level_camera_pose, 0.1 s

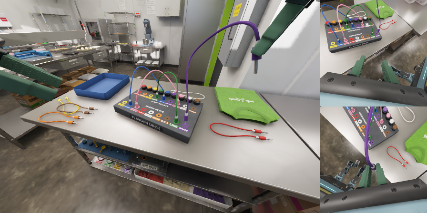R 203 34 240, -16 97 19, 74 0 67, 14. L -203 89 179, 61 71 34, 48 1 -88, 46. Base. Head 0 37. Camera 1285, 0 60 80, 100 0 0
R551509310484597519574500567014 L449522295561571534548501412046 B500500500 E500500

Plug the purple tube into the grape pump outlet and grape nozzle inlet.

R541507311476595520564500576000 E499500
